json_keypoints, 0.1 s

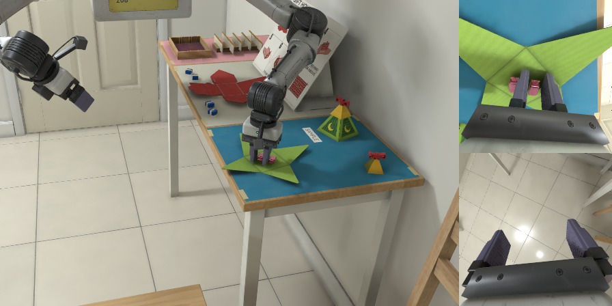R 497 -237 209, -44 46 -77, 80 59 -11, 94. L 568 227 18, -1 0 -100, -59 -81 1, 23. Camera 1683 -221 739, -82 26 -51, 28 96 4
{"right": {"points": [549.2, -292.5, 302.0, 451.0, -270.7, 215.1, 542.7, -204.0, 203.1]}, "left": {"points": [568.6, 227.6, 138.1, 555.2, 209.5, 18.3, 580.9, 244.5, 18.0]}}

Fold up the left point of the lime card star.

{"right": {"points": [549.1, -292.7, 302.0, 451.0, -270.9, 215.1, 542.6, -204.2, 203.1]}, "left": {"points": [562.4, 225.7, 153.1, 551.0, 210.1, 32.7, 577.3, 244.6, 33.5]}}
